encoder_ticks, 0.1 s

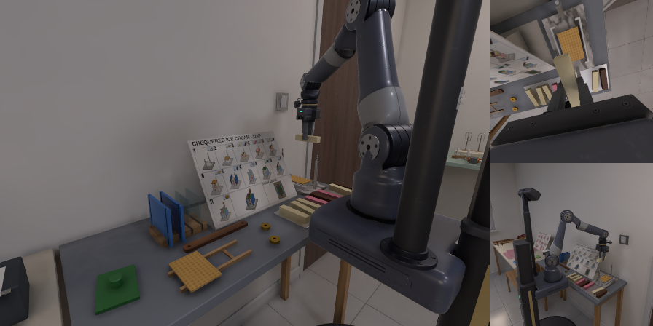R joints 24 26 85 0 69 -29, 457 -176 246, -1 0 -100, 9 -100 0, 25. Torso joints 526. Base. Camera -186 622 385, 78 -57 -25, -59 -81 0
2321,2349,3017,2047,2834,1714,25,526,0,0,2048

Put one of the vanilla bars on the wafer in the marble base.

2293,2434,3008,2051,2755,1740,24,526,0,0,2048
